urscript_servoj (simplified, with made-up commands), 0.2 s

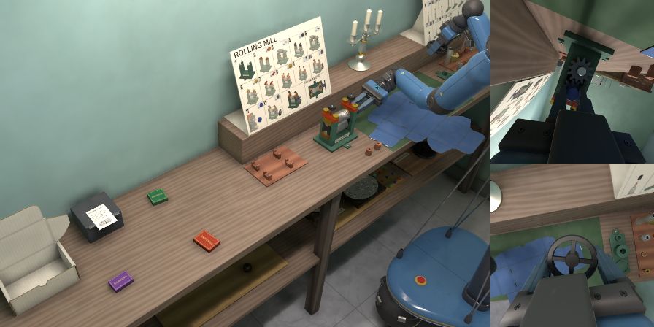R joints 5 8 127 1 -110 -5, 509 -247 213, 42 -2 -91, 0 -100 2, 80. L joints -27 25 55 -68 -110 -63, 534 202 107, 6 96 -29, -99 1 -17, 23. Torso joints 757. Base. Camera -391 1547 1224, 57 -48 -67, -64 -77 1
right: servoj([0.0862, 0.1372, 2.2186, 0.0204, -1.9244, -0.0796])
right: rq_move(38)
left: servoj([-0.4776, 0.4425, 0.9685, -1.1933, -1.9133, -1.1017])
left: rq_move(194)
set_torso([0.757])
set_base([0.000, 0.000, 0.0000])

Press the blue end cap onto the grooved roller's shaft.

right: servoj([0.0882, 0.1375, 2.2181, 0.0220, -1.9243, -0.0805])
right: rq_move(65)
left: servoj([-0.4799, 0.4476, 0.9589, -1.1948, -1.9158, -1.0967])
left: rq_move(255)
set_base([0.000, -0.001, -0.0017])
